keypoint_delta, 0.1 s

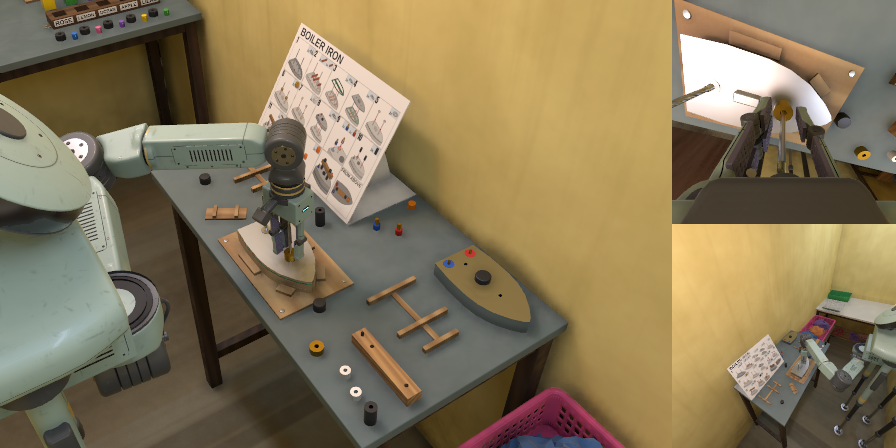R -86 951 997, -1 100 0, 77 1 -63, 31. Base. Camera 1023, 0 67 75, 100 0 0

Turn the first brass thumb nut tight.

R500500500489499478510499524 B500500500
